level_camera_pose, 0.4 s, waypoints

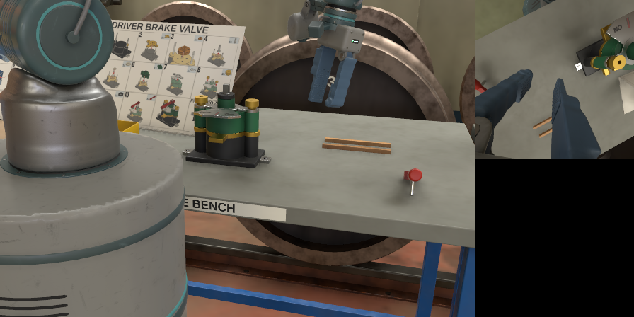R 165 240 1055, -20 98 -2, -51 -9 86, 40. Camera 1251, 0 33 94, 100 -1 0
R541560514480598498449491586040

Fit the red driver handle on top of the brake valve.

R569568499480595477414495551040
